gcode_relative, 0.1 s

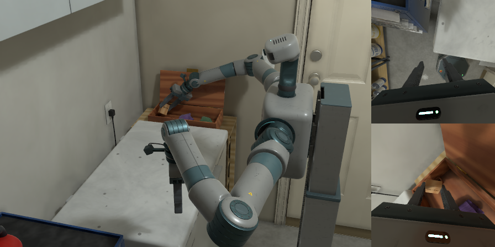R 753 -604 880, 71 1 -71, -55 -62 -56, 49. L 342 422 1043, 0 0 -100, 33 -94 0, 63. Base. Camera 5 1402 1854, 27 -85 -45, -96 -29 -2

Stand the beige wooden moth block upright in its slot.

T1 G91 G1 X5.0 Y-0.3 Z-1.1 A-5.6 B0.2 C5.7 S39.3
